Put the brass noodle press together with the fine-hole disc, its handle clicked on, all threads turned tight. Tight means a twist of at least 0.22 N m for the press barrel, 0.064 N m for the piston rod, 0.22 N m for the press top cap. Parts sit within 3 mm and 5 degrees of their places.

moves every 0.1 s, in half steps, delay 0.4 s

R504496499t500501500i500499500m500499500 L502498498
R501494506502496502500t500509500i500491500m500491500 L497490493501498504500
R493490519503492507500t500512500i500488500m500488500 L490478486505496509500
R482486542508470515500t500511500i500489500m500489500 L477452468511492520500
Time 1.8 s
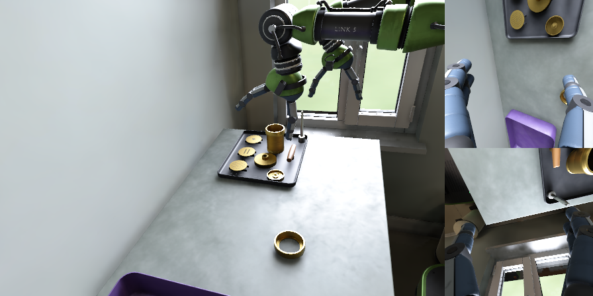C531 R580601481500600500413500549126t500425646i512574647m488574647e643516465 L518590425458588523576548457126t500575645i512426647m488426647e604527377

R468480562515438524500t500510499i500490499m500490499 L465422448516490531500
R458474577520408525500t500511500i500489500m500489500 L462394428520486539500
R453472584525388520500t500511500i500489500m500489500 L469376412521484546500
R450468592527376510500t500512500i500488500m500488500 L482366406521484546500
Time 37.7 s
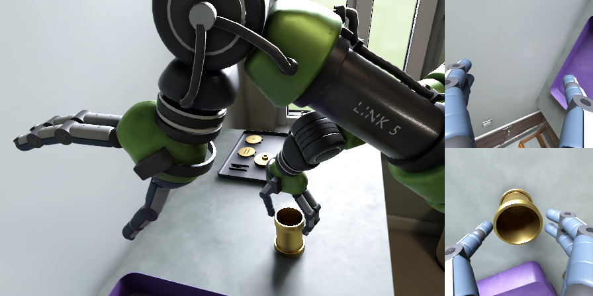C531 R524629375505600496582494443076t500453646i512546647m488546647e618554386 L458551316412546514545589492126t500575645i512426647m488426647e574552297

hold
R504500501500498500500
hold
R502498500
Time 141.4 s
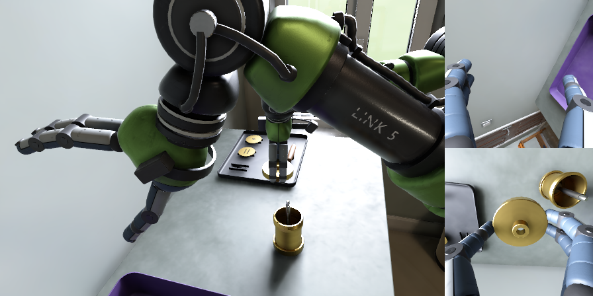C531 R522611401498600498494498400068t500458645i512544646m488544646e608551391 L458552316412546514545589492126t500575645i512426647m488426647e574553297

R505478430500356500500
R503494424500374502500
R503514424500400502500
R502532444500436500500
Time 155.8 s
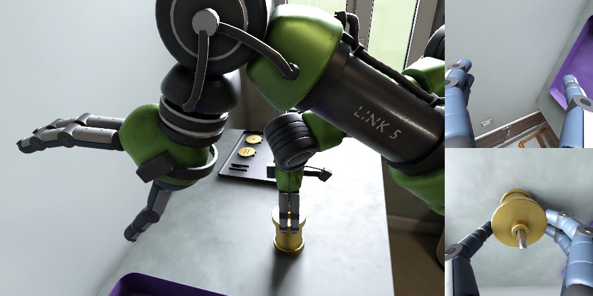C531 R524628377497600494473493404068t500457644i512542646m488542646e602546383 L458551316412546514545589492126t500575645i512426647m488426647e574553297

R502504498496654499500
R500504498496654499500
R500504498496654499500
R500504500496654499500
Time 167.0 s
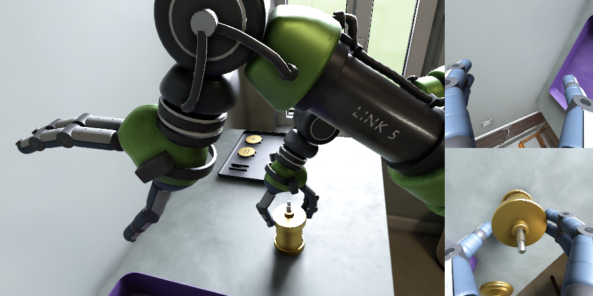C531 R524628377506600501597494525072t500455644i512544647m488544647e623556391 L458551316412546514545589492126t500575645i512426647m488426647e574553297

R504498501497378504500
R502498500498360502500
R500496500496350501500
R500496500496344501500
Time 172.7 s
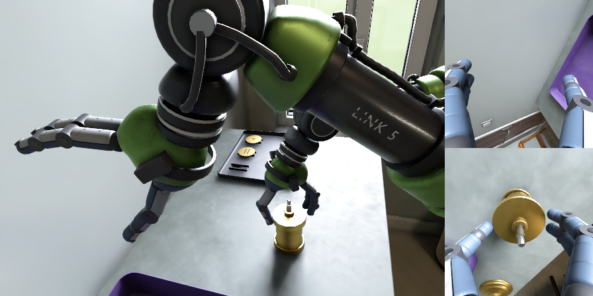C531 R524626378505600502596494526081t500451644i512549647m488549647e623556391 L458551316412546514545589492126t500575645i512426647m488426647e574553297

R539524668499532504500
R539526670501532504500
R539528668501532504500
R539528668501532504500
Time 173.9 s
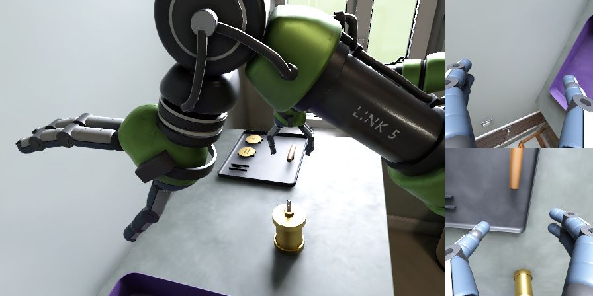C531 R539629450501600500598499482086t500448645i512551647m488551646e630558404 L458551316412546514545589492126t500575645i512426647m488426647e574553297

R506502517502502500500
hold
R502498500
hold
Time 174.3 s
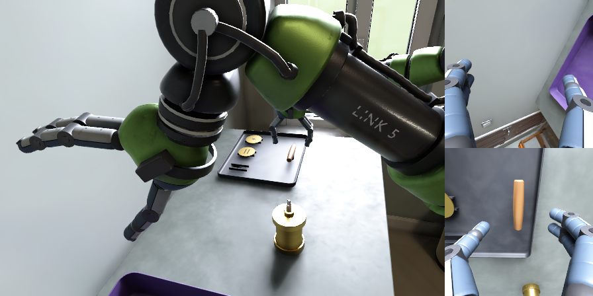C531 R543632467500600500597500475086t500448645i512551647m488551646e627556411 L458551316412546514545589492126t500575645i512426647m488426647e574553297

hold
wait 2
R500498498
hold
hold
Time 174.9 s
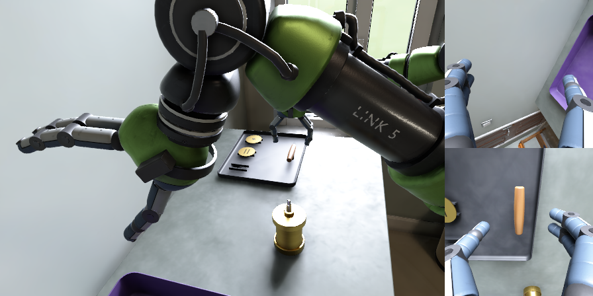C531 R543632469500600501597500474086t500448645i512551647m488551646e626555412 L458551316412546514545589492126t500575645i512426647m488426647e574553297

R501510496500502500500t500509500i500491500m500491500
R503524496498504500500t500512500i500488500m500488500
R503544496t500512500i500488500m500488500
R503554496t500512500i500488500m500488500
R502552498t500512500i500488500m500488500
R500538498t500512500i500488500m500488500
R500524498t500504500i500497500m500497500
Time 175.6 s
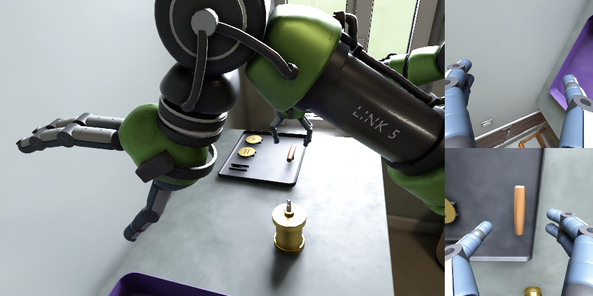C531 R543634468500600500596500473073t500454645i512545647m488545646e626555412 L458551316412546514545589492126t500575645i512426647m488426647e574553297

R502514498t500514497i500489498m500489498
Rt500503500i500498500m500498500
Rt500514496i500489497m500489497
Rt500497501i500500501m500501501
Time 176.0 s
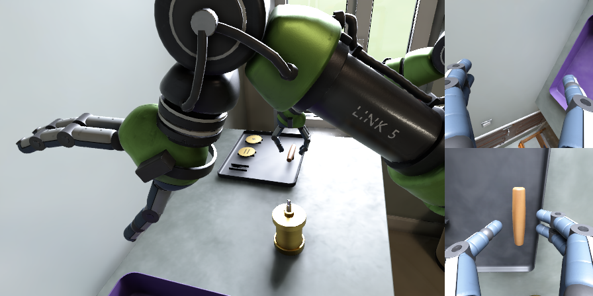C531 R543642468500600500596499473046t500468645i512531647m488531647e623554414 L458551316412546514545589492126t500575645i512426647m488426647e574553297

hold
hold
Rt500502501i500497500m500497500
Ri500495500m500495500
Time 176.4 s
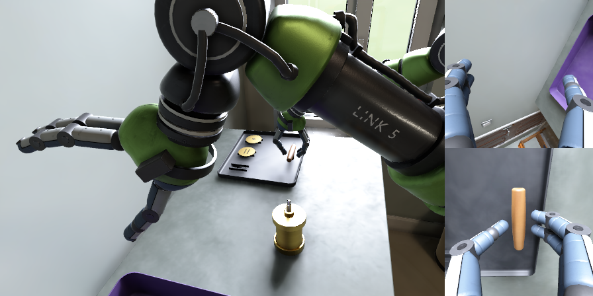C531 R543644468500600500596499473031t500477644i512525646m488524646e623554414 L458551316412546514545589492126t500575645i512426647m488426647e574553297

hold
Rt500505500i500495500m500495500
Rt500505500i500495500m500495500
Rt500505500i500495500m500495500
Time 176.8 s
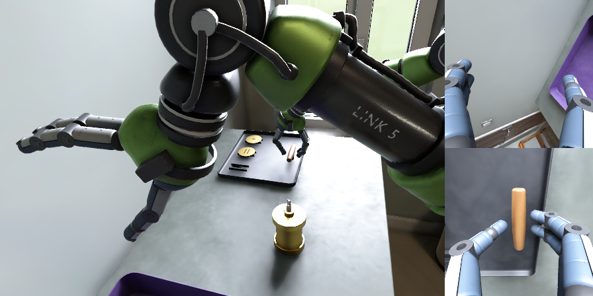C531 R543644468500600500596500473033t500475645i512524647m488525647e623554414 L458551316412546514545589492126t500575645i512426647m488426647e574553297

Rt500505500i500495500m500495500
Rt500499500i500499500m500495500
Rt500505498i500496499m500496499
Rt500518492i500486495m500487495
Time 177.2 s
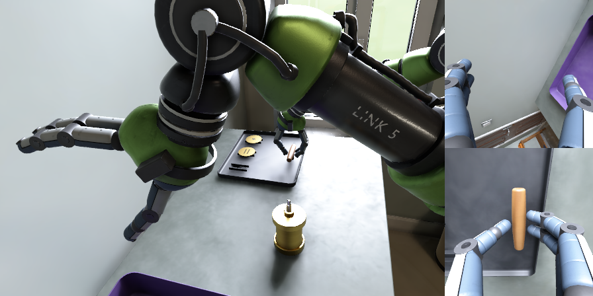C531 R543644468500600500596500473021t500481645i512518647m488519646e623554414 L458551316412546514545589492126t500575645i512426647m488426647e574553297

Rt500529485i500477490m500479490
Rt500531482i500475488m500476488
R502496498i500474487m500475487
R501480496
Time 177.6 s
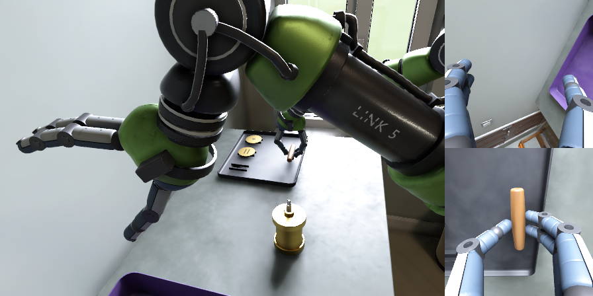C531 R543644468500600500596500473017t500482646i512516647m488515647e623554414 L458551316412546514545589492126t500575645i512426647m488426647e574553297

R500460488t500529484
R491438454500496500500
R483424412500492500500
R475422373500482498500
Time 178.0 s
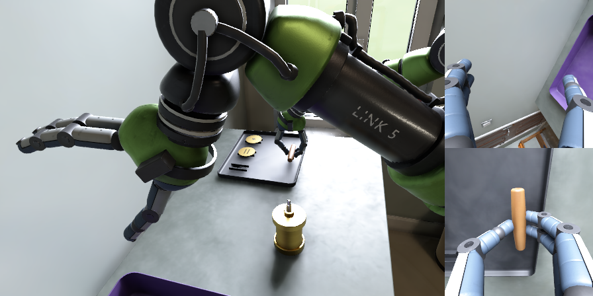C531 R543644468500600500596499473012t500486644i512515647m488515647e623554414 L458551316412546514545589492126t500575645i512426647m488426647e574553297

R470426348500472498500
R468432337499464496500
R467436333499458496500
R467440333499458496500
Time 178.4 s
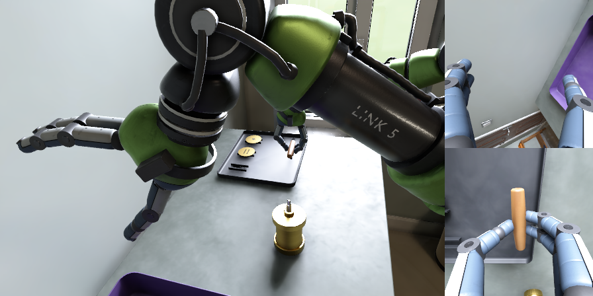C531 R542636462500600500597500474012t500486644i512515647m488515646e627556410 L458551316412546514545589492126t500575645i512426647m488426647e574553297

R465440331499458496500
R465440331499458496500
R465438331499456494500
R465438331499456496500
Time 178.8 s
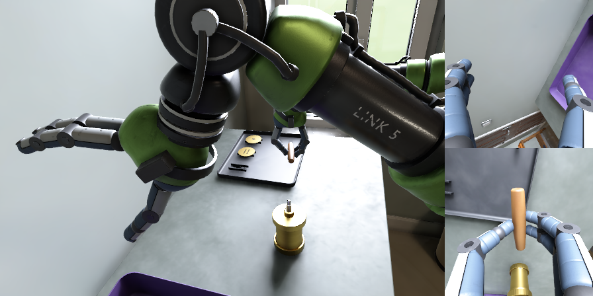C531 R537625438502600501600498491012t500486644i512515647m488515646e632558401 L458551316412546514545589492126t500575645i512426647m488426647e574553297

R467440331499458496500
R467450341499466496500
R471462358501474496500
R479486396500484498500t500528485i500473487m500474487
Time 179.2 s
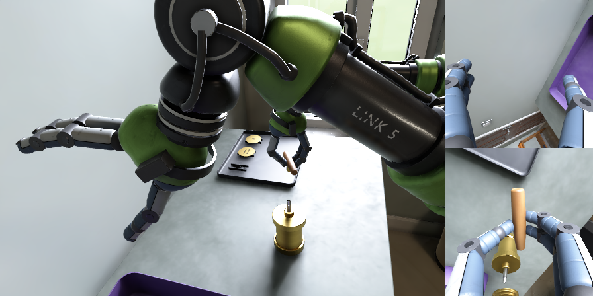C531 R531615411504600502599495514012t500486644i512515647m488515646e631558397 L458551316412546514545589492126t500575645i512426647m488426647e574553297

R488504435
R495512469
hold
hold
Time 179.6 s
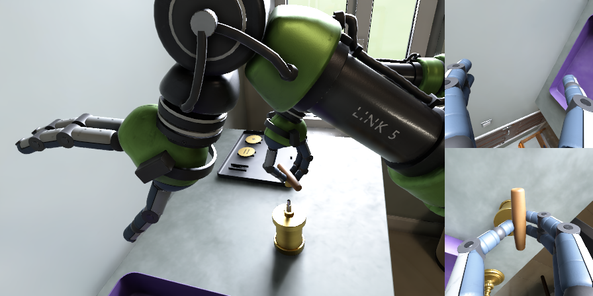C531 R525607385507600503594493534012t500486644i512515647m488515646e625557393 L458551316412546514545589492126t500575645i512426647m488426647e574553297

hold
hold
hold
hold
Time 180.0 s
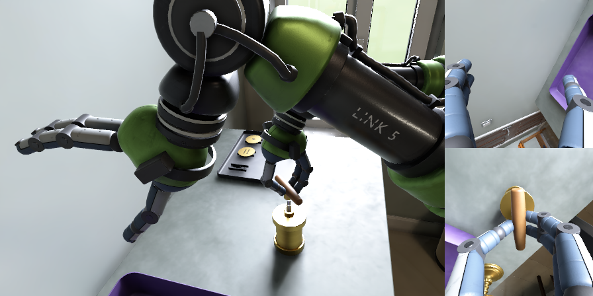C531 R524608377507600504592492537012t500486644i512515647m488515646e622556391 L458552316412546514545589492126t500575645i512426647m488426647e574553297

hold
R504498503
hold
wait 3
R506502499498500500500
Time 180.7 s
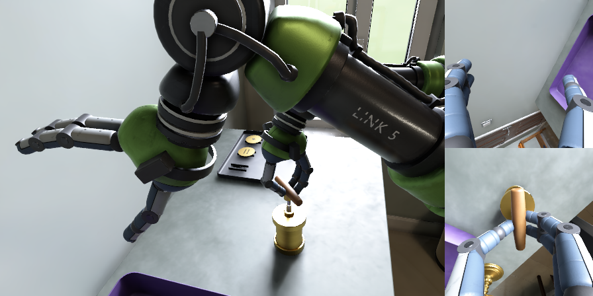C531 R524608377507600503592493537012t500486644i512515647m488515646e622556391 L458552316412546514545589492126t500575645i512426647m488426647e574553297

R508506499
R508510499
R506512499
R504512501
R502514500
R502514500
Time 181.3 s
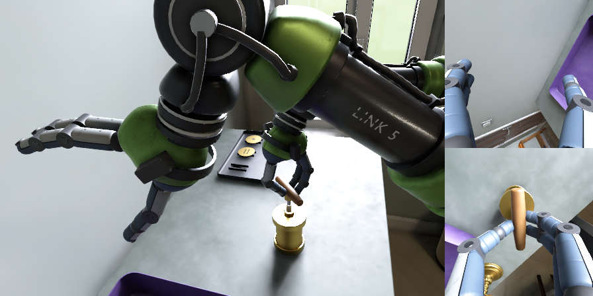C531 R524609377507600503592493537012t500486644i512515647m488515646e623556391 L458552316412546514545589492126t500575645i512426647m488426647e574553297

R502514500t500527486i500473486m500473486
R502512500
hold
R502498500
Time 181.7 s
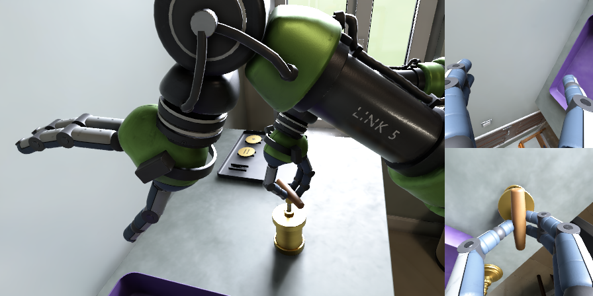C531 R524611377507600503592493537012t500486644i512515647m488515646e623556391 L458551316412546514545589492126t500575645i512426647m488426647e574553297

R504498501
hold
hold
hold
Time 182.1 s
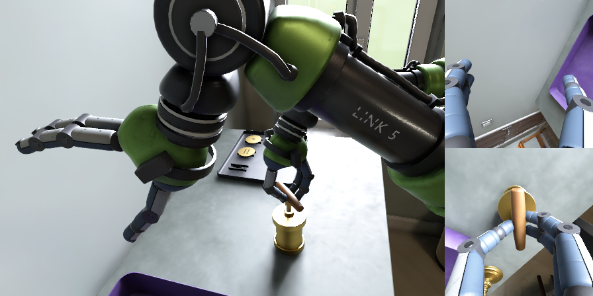C531 R524613377507600503592493537012t500486644i512515646m488515646e623556391 L458551316412546514545589492126t500575645i512426647m488426647e574553297

hold
R504502499
R502506500
R502512500
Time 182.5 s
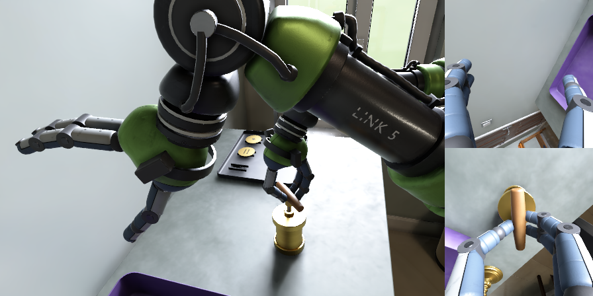C531 R524612377507600503592493537012t500486644i512515646m488515646e623556391 L458552316412546514545589492126t500575645i512426647m488426647e574553297

R504516501
R504520501
R504522501
R504522501
Rt500529483i500475488m500475488
hold
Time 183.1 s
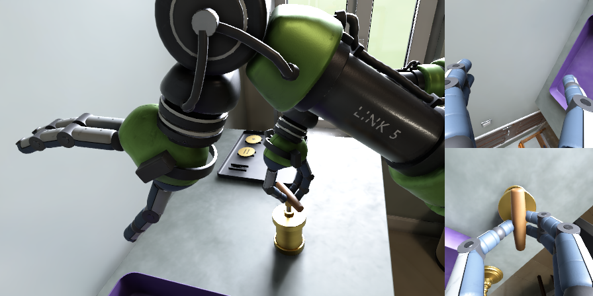C531 R524613377506600502592493537012t500486644i512515646m488515646e623556391 L458551316412546514545589492126t500575645i512426647m488426647e574553297

hold
hold
R508514501
R506508501
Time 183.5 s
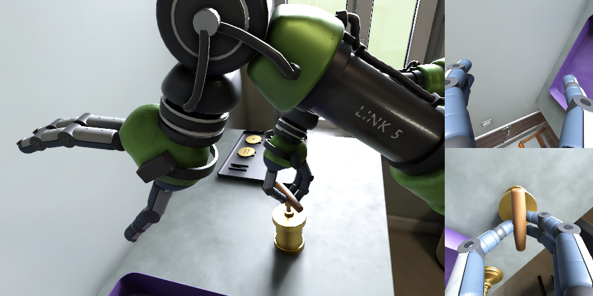C531 R524613377506600503593493537012t500486644i512515646m488515646e623556391 L459551316412546514545589492126t500575645i512426647m488426647e574553297

R506500501
R504494501498500500500
R504492499
R502490498
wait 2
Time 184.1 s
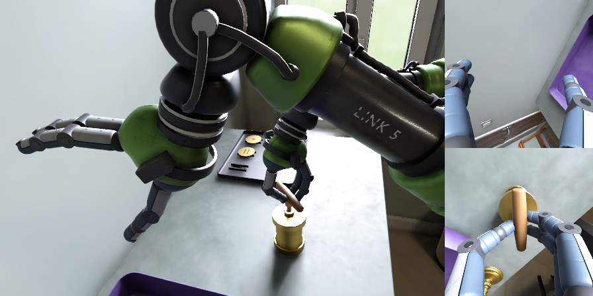C531 R524613377507600503592493537012t500487643i512516646m488516646e623556391 L458551316412546514545589492126t500575645i512426647m488426647e574553297

hold
hold
R502496500
hold
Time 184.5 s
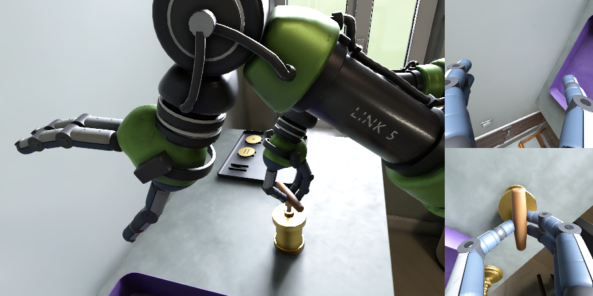C531 R524613377507600502592493537012t500487643i512516646m488516647e623556391 L458551316412546514545589492126t500575645i512426647m488426647e574553297

hold
R502500500502500502500
hold
R502502502
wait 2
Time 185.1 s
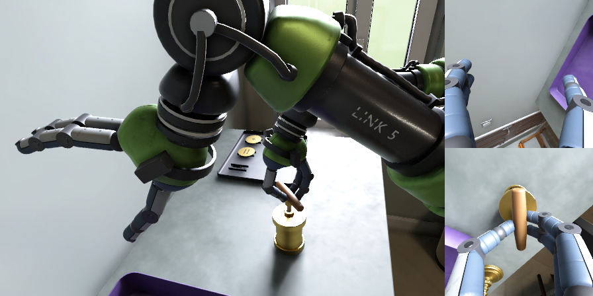C531 R524612377507600502592493537012t500487643i512516646m488516647e623556391 L458551316412546514545589492126t500575645i512426647m488426647e574553297

hold
R502498500
hold
hold
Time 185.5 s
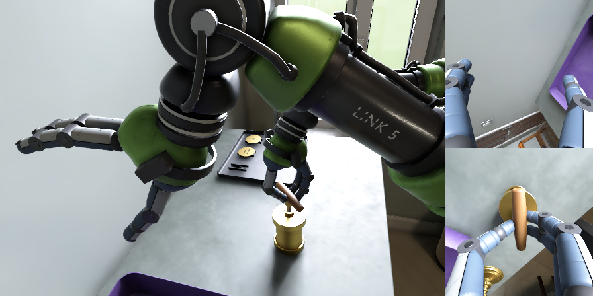C531 R524613377506600503592494537012t500487643i512516646m488516647e623556391 L458551316412546514545589492126t500575645i512426647m488426647e574553297

R502496500t500515493i500486495m500486495
Rt500501500i500499500m500499500
Rt500499500i500501500m500501500
R504494501t500498500i500502500m500503500
R512486502t500497499i500503499m500503499
R522472501t500491500i500508499m500508499
R542446504t500483502i500514500m500514500
R558424507
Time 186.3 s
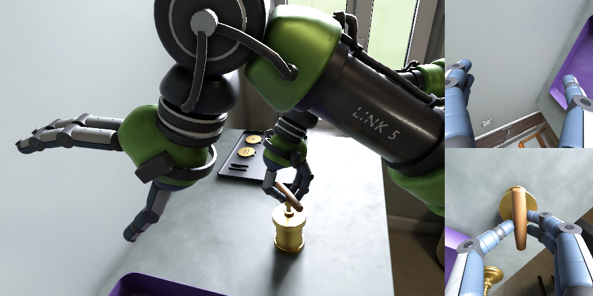C531 R524613377506600503593494537016t500485644i512518647m488518647e623556391 L458551316412546514545589492126t500575645i512426647m488426647e574553297

R568412508
R567414510
R555430508t500498500
R540450506
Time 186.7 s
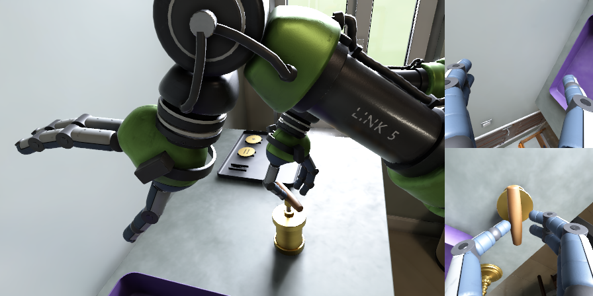C531 R526609377506600502593494537031t500477644i512525646m488525646e626557391 L458552316412546514545589492126t500575645i512426647m488426647e574553297

R522472503
hold
hold
hold
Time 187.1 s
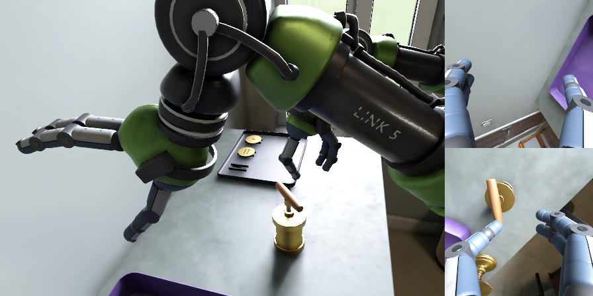C531 R536596378505600502593494537049t500467645i512533647m488533647e634559392 L458551316412546514545589492126t500575645i512426647m488426647e574553297

hold
hold
hold
hold
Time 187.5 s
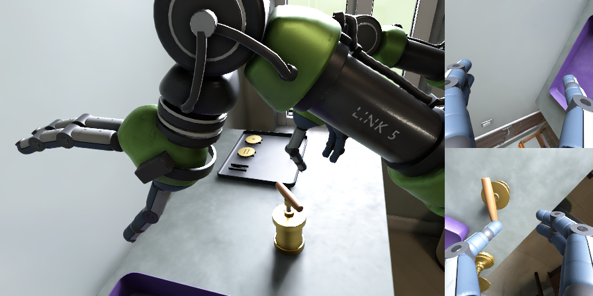C531 R539592379506600503593494537049t500466645i512533647m488533647e635559392 L458552316412546514545589492126t500575645i512426647m488426647e574553297

hold
hold
hold
hold
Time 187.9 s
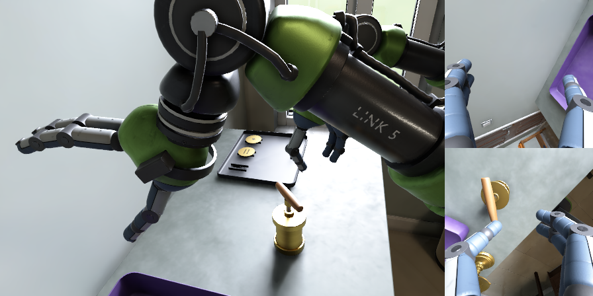C531 R539592379506600503593494537049t500466645i512533647m488533647e635559392 L458551316412546514545589492126t500575645i512426647m488426647e574553297

hold
hold
hold
hold
